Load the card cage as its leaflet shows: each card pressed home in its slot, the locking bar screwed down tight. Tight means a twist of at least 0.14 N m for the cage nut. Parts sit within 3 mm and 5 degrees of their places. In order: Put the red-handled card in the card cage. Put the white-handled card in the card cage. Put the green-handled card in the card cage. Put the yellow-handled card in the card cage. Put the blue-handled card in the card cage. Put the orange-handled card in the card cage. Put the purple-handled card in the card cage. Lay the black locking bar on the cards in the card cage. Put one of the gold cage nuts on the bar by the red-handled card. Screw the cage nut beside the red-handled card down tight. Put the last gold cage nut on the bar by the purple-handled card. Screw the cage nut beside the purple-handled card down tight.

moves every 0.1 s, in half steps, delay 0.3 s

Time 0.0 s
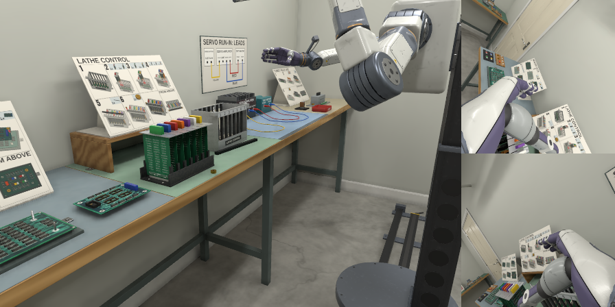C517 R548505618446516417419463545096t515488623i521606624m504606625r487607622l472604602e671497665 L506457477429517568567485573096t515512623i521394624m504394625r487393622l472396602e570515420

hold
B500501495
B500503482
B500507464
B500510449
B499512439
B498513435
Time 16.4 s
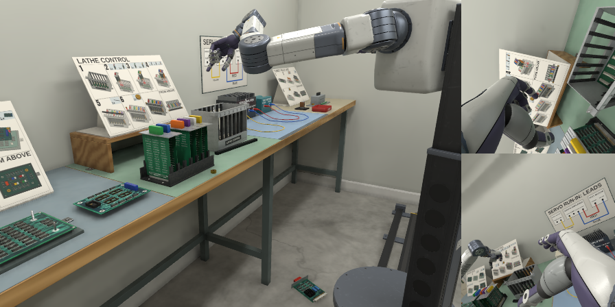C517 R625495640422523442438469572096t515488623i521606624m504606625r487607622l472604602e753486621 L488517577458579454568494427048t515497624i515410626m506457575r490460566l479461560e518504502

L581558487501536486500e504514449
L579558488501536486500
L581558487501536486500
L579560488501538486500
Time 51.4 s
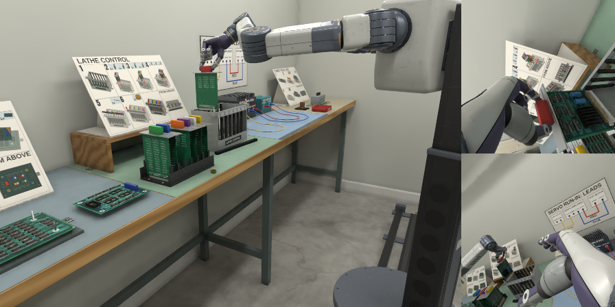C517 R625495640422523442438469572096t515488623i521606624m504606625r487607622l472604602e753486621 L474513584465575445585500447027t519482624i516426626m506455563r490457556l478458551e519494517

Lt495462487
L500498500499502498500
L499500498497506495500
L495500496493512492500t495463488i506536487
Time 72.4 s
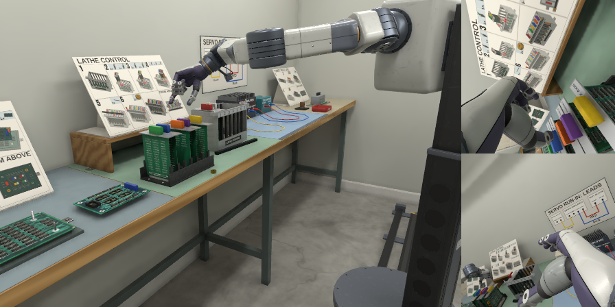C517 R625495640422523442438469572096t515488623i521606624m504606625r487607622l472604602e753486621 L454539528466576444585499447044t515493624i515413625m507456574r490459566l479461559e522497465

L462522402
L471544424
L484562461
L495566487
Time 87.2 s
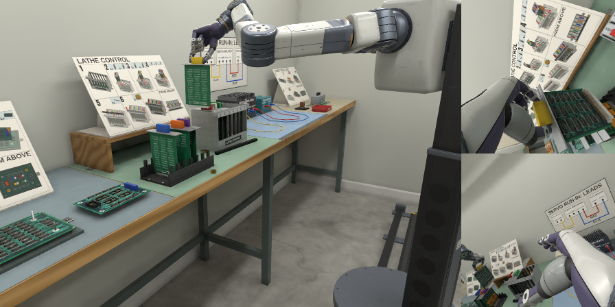C517 R625495639422523442438469572096t515488623i521606624m504606625r487607622l472604602e753486621 L471505550466576444585499447028t516483624i515426625m507455563r490458556l478459551e517496490

L534498615
L535498617
L535500617
L533502613
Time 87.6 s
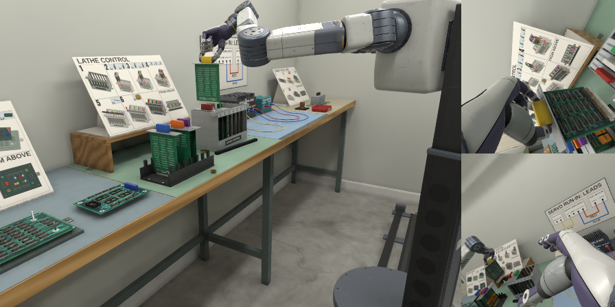C517 R625495640422523442438468572096t515488623i521606624m504606625r487607622l472604602e753486621 L478505573466575444585499447027t516483624i515426625m507455563r490458556l478459551e518495513

L528518597
L523532577501502502500
L513546541
L504546514
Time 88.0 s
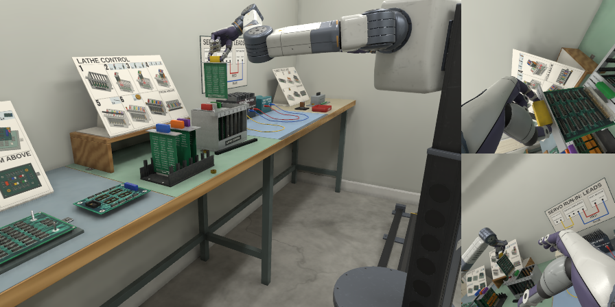C517 R624495640422523442438469572096t515488623i521606624m504606625r487607622l472604602e753486621 L484505593466575444585499448027t516483624i515426625m507455563r490458556l478459551e523493529

L499530498
L499512498
hold
hold
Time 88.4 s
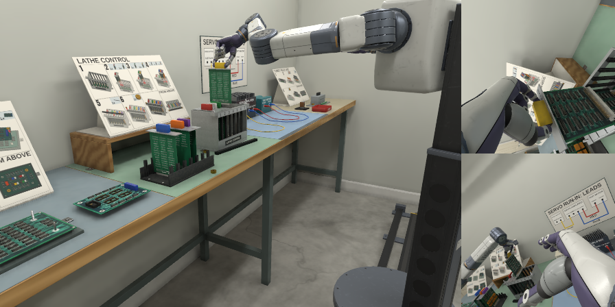C517 R625495640422523442438469572096t515488623i521606624m504606625r487607622l472604602e753486621 L487514604465575444585499447027t516483624i515426625m507455563r490458556l478459551e528497538

hold
L496504500
L491510501499500498500
L493518500
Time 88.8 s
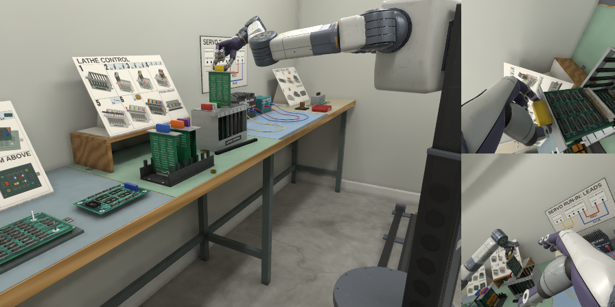C517 R625495640422523442438469572096t515488623i521606624m504606625r487607622l472604602e753486621 L487515604465575444585500447027t516483624i515426625m507455563r490458556l478459551e528497538

L498520501
L500520500
L500516500
Le497496495
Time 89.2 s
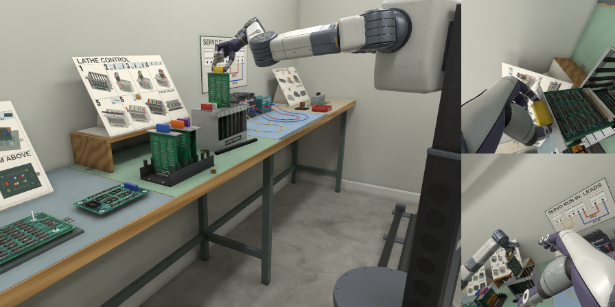C517 R624495640422523442438469572096t515488623i521606624m504606625r487607622l472604602e753486621 L486517604466575444585499447027t516483624i515426625m507455563r490458556l478459551e528498538

L500502500
hold
hold
Lt500471493i504530491r500499499
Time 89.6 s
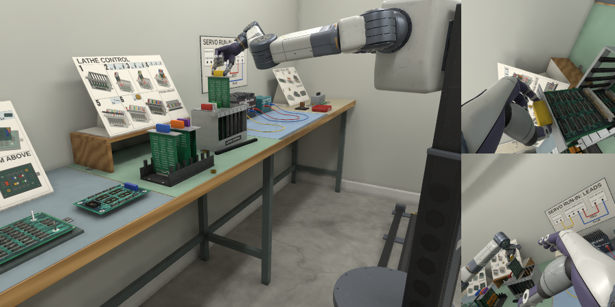C517 R625495640422523442438469572096t515488623i521606624m504606625r487607622l472604602e753486621 L486520604466575444585499447027t516483624i515426625m507455563r490458556l478459551e528499537

L503508501t502459486i506541483r500499500
L503524501t503455482i507545479
L503546501t504453482i507546479
L501562502i507546479
L500574500t503456483i507546480
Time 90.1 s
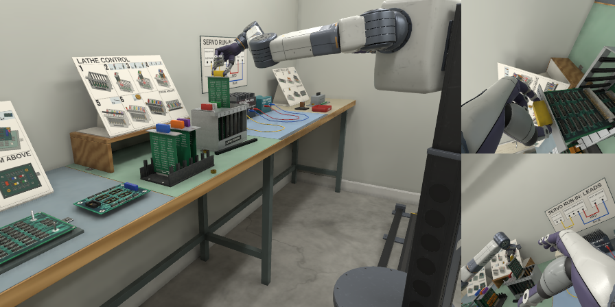C517 R625495640422523442438469572096t515488623i521606624m504606625r487607622l472604602e753486621 L486521604466575444585499447027t516483624i516427625m507455563r490457556l478459551e528500537

L500582500t503458485i507544482
L500582500t503461486i506542483
L500580500t503462487i506540484
L500566500t503464489i506539486
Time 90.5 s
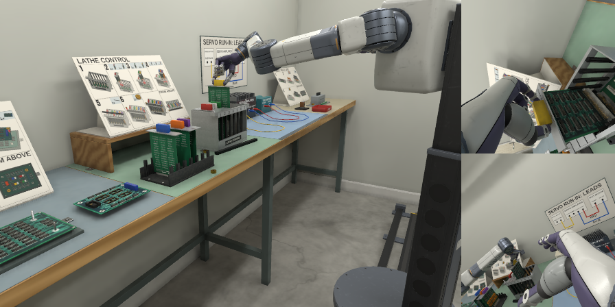C517 R625495640422523442438469572096t515488623i521606624m504606625r487607622l472604602e753486621 L486532604466575444585499447027t515482624i515426625m507455563r490457556l478459551e529505536

L500546500t502465489i505537486
L500534500i506536487
L500536500t504467490i506535488
L500538500
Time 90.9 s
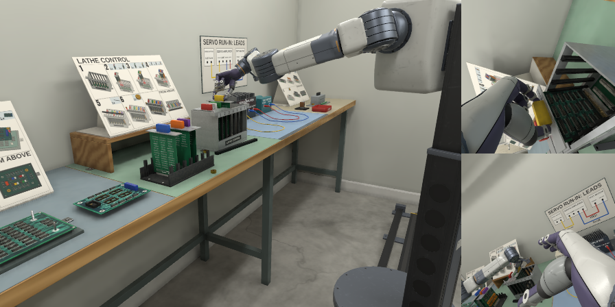C517 R625495640422523442438469572096t515488623i521606624m504606625r487607622l472604602e753486621 L486548604466575444585499447027t514482624i514426625m507455563r490457556l478459551e531513536

L500536500
L499536498
Lt506464489i507537487
L497518499t506463489i507538486
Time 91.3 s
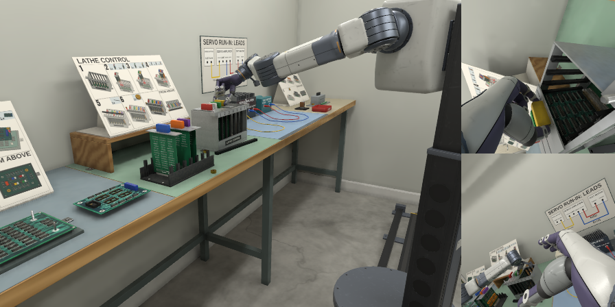C517 R625495639422523442438468572096t515488623i521606624m504606625r487607622l472604602e753486621 L486552604465575444585500447027t513482624i514426625m507455563r490457556l478459551e532514536

L497498499t506462488i507540485e493490492
L497488499
L499490498
Lt503462488i506538486
